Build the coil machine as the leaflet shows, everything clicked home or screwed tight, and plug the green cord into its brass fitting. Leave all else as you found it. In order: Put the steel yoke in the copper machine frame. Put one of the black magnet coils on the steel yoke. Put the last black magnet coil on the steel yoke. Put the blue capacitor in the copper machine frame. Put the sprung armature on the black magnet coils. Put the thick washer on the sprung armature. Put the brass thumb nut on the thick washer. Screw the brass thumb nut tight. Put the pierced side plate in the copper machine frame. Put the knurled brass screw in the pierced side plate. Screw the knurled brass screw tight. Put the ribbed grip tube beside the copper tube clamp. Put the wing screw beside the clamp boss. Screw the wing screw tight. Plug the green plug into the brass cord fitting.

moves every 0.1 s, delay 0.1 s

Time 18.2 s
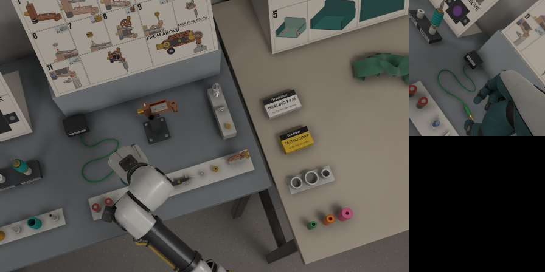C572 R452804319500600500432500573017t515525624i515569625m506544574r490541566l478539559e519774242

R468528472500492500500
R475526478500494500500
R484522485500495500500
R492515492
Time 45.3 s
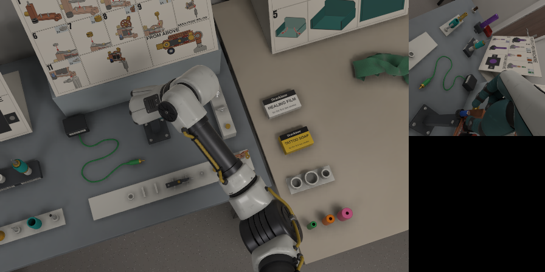C572 R469782354490595529405500468007t515531625i516562625m506544571r490540563l478540558e534749283

Rt500506500i500495500m500500503r500500503l501499502
hold
Rt500506500i500495500
Rt500506500i500495500
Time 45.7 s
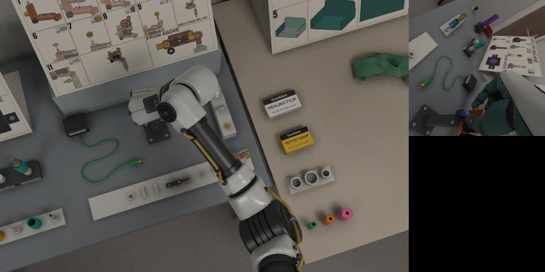C572 R469782354490595529405500468000t515536625i516558626m506543574r490540566l479539560e534749283

Rt500505500i500495500
Rt500505500i501494500
Rt501505499i501495499
R500500499t501510497i502491497m500500498r500500498l500501498
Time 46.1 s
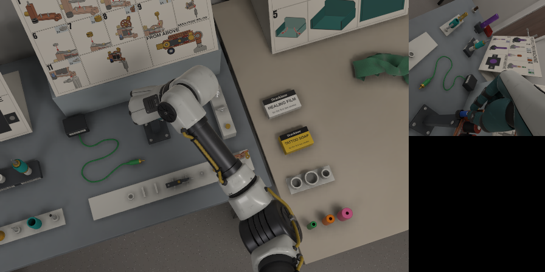C572 R469782354490595529405500468000t515541625i516554626m506543574r490540566l479539560e534749283

R500502499t501508498i501494498m500500497r500500497l501500497
R500503498t500503499i500499500m500500497r500500497
R500502498t500502499i499501500m500500499r500500499l500500499
R501504498t501503499m500500501r500500501l500500501
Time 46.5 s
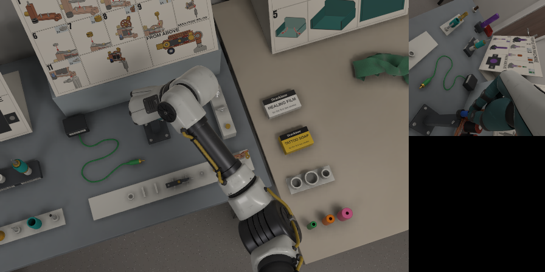C572 R469783354490595529405500468000t514540625i517551626m506543571r490540563l479539557e534749282

R500505499t502512496i502490496m500500499r500501500l500501500
R500506499t502513497m500500497r500501498l500501498
R500507498i501492497
R500509498m500500497r500500497l500500498
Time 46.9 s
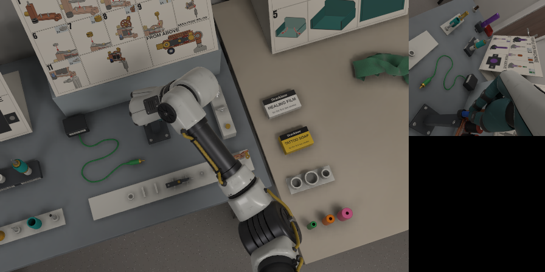C572 R469784354490595530405500468000t513540625i518549625m506544570r490541562l479540556e533749282

R500510499t503514496r500501498
R500510499
R500509499499500499500i501492497l501500499
R500509499
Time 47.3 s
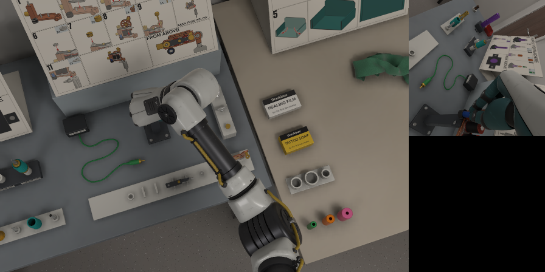C572 R469784354490595530405500468000t511541625i517549625m506544568r490542560l478540555e533749282

hold
hold
R500500499
R500492499i501493498
R501488498499503500500t504507498i500498499m500500501r500499501l500500501
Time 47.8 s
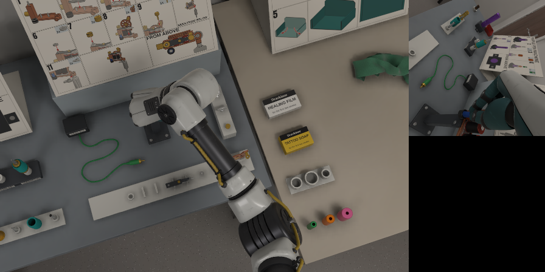C572 R469784354490595530405500468000t512541625i517549625m506544567r490542560l479540554e534749282

R503488494499507501500t503496499i499507500m500500504r500500502l500499502
R506496487498512501500t502488499i498514500m500500506r500501504l501498503
R509504483497516502500t502487500i499512500m500500505r500501504l501499503
R510509481496518502500i499509500r500500502l500500502
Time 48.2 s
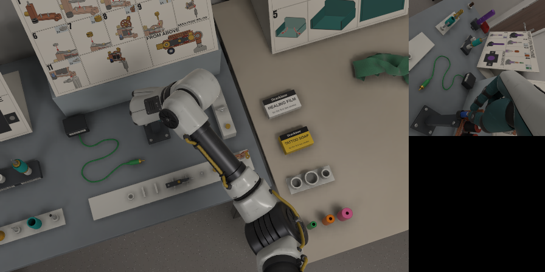C572 R470782352493596528402499479001t515535624i516559625m506543572r490542563l479538557e541752280

R510512482496519502500t500496500m500500501r500499501
R510513482496520502500r500499501l500500501
R510514483496520502500l500500501
R509514483496520502500r500499501
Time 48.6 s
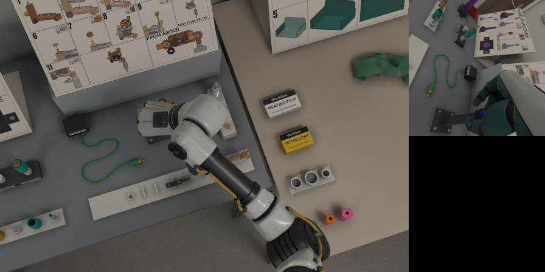C572 R475787345497597524400495507010t515529624i515565625m506544574r490541565l479539559e551757273

R508514484496520502500r500499501
R508514485497520502500
R509514486497520502500
R508515486496520502500
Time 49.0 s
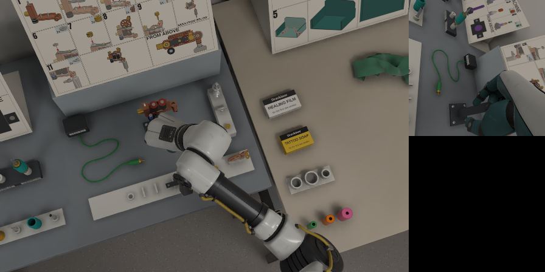C572 R479793339500598520406493534010t515529624i515565625m506544574r490540566l479539559e556761265

R508515487496520502500
R507516487496520502500
R507516487496520502500
R506516488496520502500
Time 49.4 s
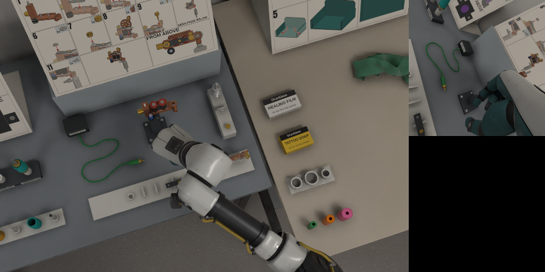C572 R482800334502599514419493558010t515529624i515565625m506544574r490540566l479539559e557766257

R507516488496520501500
R507516489496520501500
R506516490496520501500
R506517490496520502500
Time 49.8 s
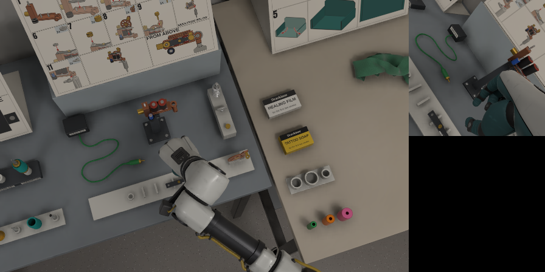C572 R485807329502600507439495579010t515529624i515565625m506544574r490540566l479539559e554771249

R506516491496519502500
R505516491497517501500
R504514493498514501500
R503516494498511501500
